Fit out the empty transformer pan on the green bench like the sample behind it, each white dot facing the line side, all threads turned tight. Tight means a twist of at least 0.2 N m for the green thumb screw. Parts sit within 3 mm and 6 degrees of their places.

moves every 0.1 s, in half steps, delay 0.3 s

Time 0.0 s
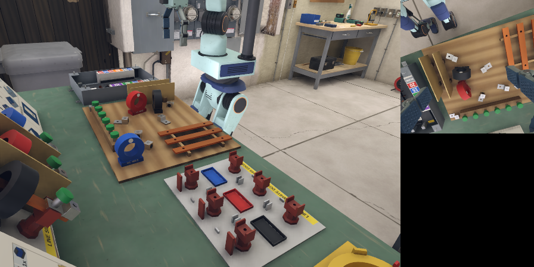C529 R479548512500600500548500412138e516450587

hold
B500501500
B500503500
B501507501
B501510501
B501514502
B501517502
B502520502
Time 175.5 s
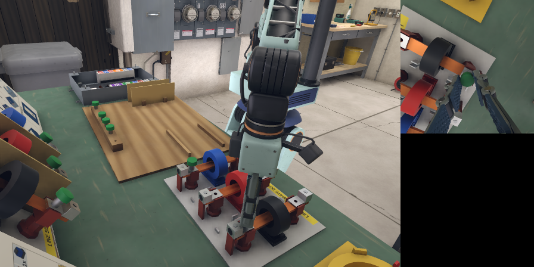C529 R529596349500600501465500406025e552500429

hold
R500500500500500500510
hold
hold
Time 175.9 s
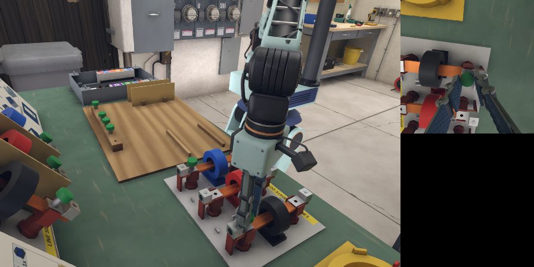C529 R529596349499600501441500419025e554501429

hold
R500500500500494500500
R500498500500464500500
R500494500500432500500
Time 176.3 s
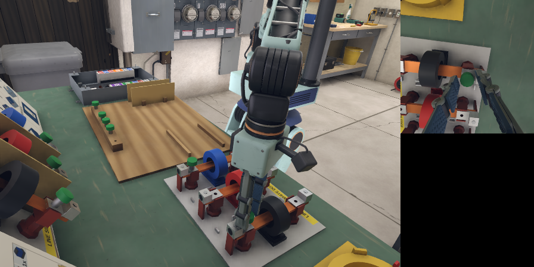C529 R529596349499600501441500419035e554501429

R500496500500406500500
R498498501500390500500
R500500500500384500500
R500500500500386500500
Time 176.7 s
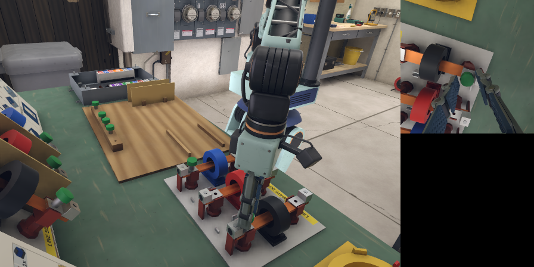C529 R529595349499600501463500407035e552500430

R500500500500384500500
R500500500500382500500
R500500500500384500500
R500500500500384500500
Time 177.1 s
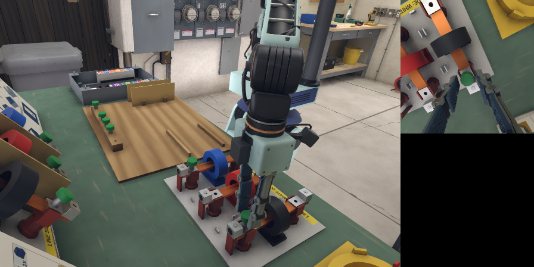C529 R529595349499600500544501410035e548499431

R500500500502386499500
R500500500502384499500
R500502500500384500500
R500500500500384500500
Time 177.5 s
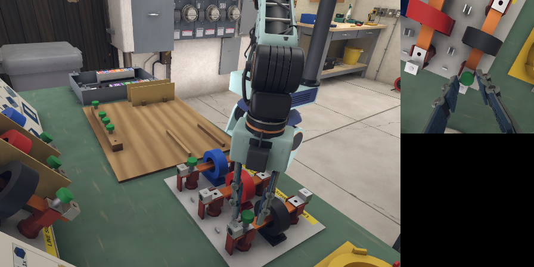C529 R529595349499600500597501476035e543499432

R500500500500384500500
R500500500500384500500
R500500500500384500500
R500500500500384500500
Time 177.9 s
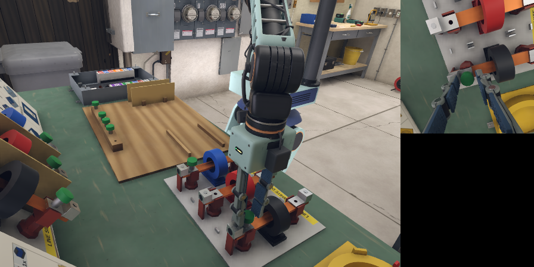C529 R529595349499600501581500559035e539501432

R500500500500382500500
R500500500500384500500
R500500500500384500500
R500500500500384500500
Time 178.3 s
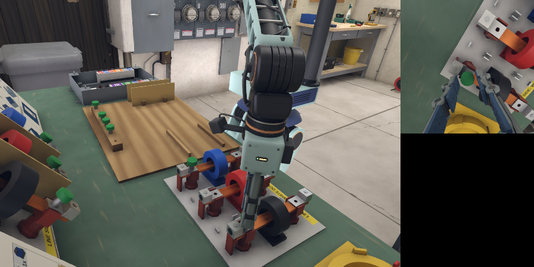C529 R529595349499600501508500600035e535502433

R500500500500384500500
R500502500500388500500
R500500500500412500500
R500500500500442500464
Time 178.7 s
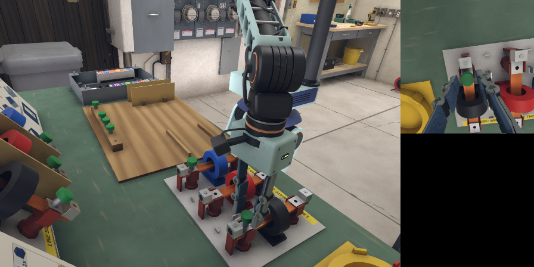C529 R529595349499600500429499571035e531504434

R498500501500470500500
hold
R500500500
R500500500500508500500
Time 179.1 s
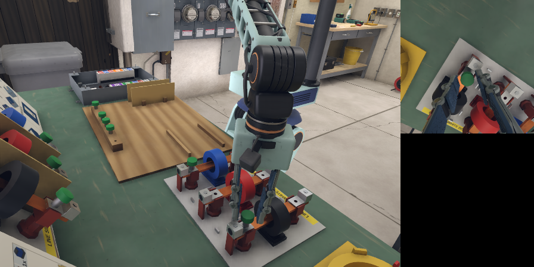C529 R529595349499600500401499513035e529505434

R500500500500538500500
R500502500500570500500
R500502500500596500500
R500502500500610500500
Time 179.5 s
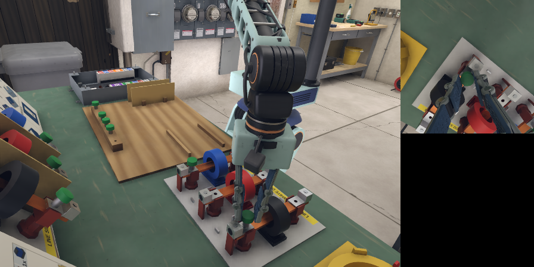C529 R529596349499600500401499510025e528506435

R500502500500614500500
R500502500500616500500
R500502500500616500500
R500502500500616500500
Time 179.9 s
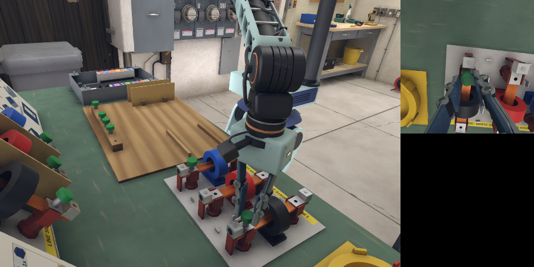C529 R529596349499600501427499569025e531504434

R500502500500618500500
R500502500500616500500
R500502500500616500500
R500502500500616500500
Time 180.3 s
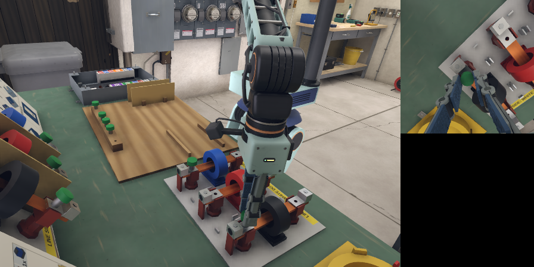C529 R529595349499600501505499600025e535502433

R500502500500616500500
R500502500500618500500
R500502500501616502500
R500502500501616502500
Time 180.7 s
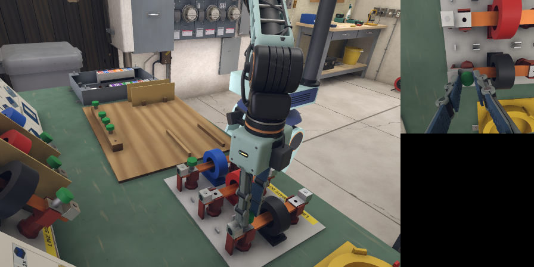C529 R529595349500600501579500561025e539501432

R500502500500616500500
R500502500500616500500
R500502500500616500500
R500502500500616500500
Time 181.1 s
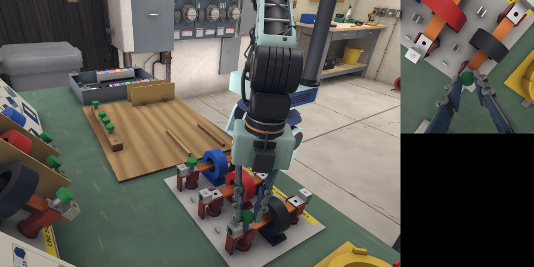C529 R529595349499600501598501479025e544500431

R500502500500616500500
R500502500500616500500
R500502500500616500500
R500502500500612500500
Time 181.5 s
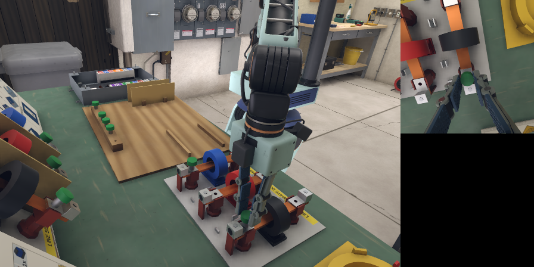C529 R529595349499600500547500412025e548499431

R500502500501588502500
R500502500501558502500
R500502500500528500500
R500502500500510500500
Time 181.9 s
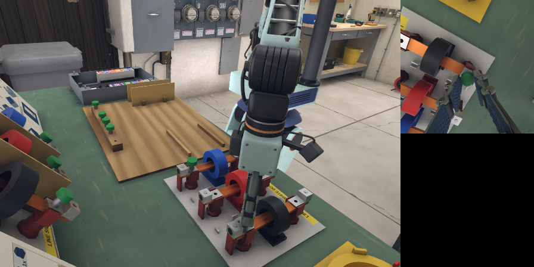C529 R529595349499600500464500407025e553500430

hold
hold
R500502500500498500511
hold
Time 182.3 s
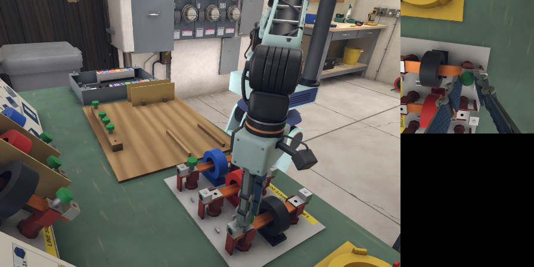C529 R529595349499600500440500420025e554500429

hold
hold
R498498501500494500500
R499498498500464500500
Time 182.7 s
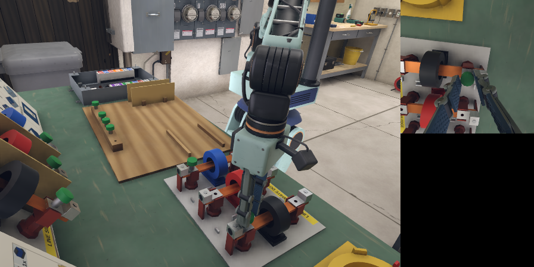C529 R529596349499600500440500420033e554500429

R499498498500432500500
R500500500500406500500
R501500502500392500500
R500500500500384500500
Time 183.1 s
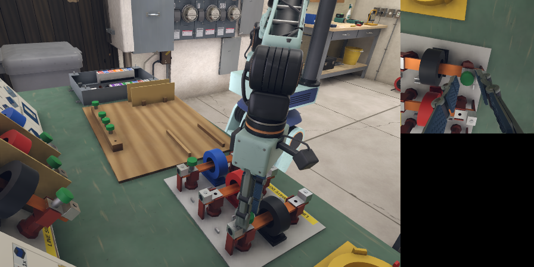C529 R529595349499600500450500414036e554500429

R500500500500384500500
R500500500500384500500
R500500500502382499500
R499500498502384499500
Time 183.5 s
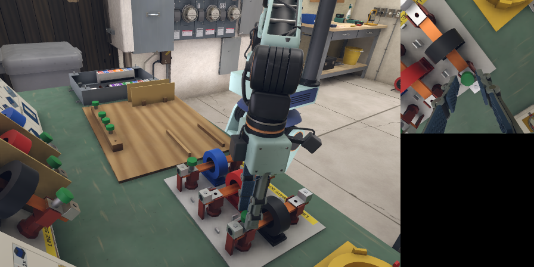C529 R529595349499600500524500403036e550499430

R499500498500386500500
R501500502500384500500
R501500502500384500500
R500502500500382500500
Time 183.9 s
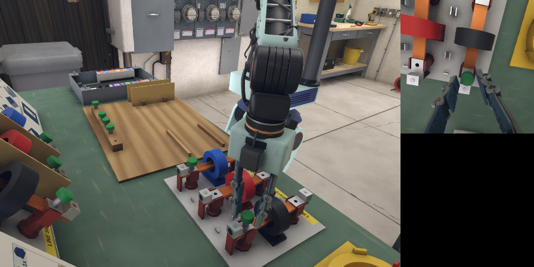C529 R528596349499600501589501455036e545500431

R500500500500384500500
R500500500500384500500
R500500500500384500500
R500500500500384500500
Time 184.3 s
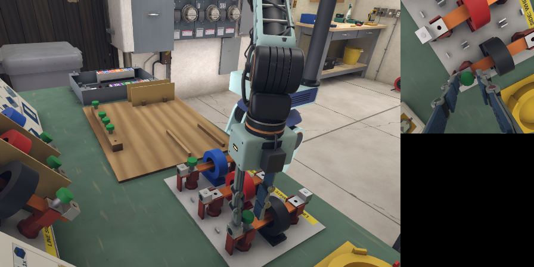C529 R529596349499600500592501539036e541500432

R500500500500384500500
R500500500500384500500
R500500500500384500500
R500500500500384500500
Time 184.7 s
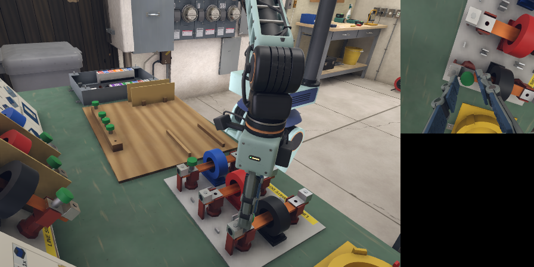C529 R529596349499600500529500596036e536501433

R500500500500384500500
R500500500500384500500
R500500500500388500500
R500500500500412500500
